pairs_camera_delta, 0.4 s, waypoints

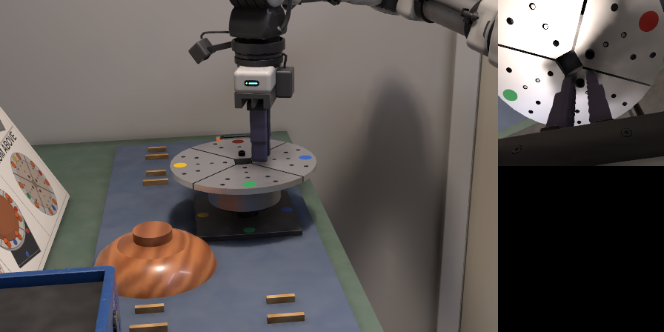R 16 -22 1026, 3 94 34, 18 -34 92, 15. Camera 446, -3 -94 -35

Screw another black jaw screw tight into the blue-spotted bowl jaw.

position x=+0 y=+0 z=-1 rotation rx=-1.2 ry=-51.9 rz=-19.0
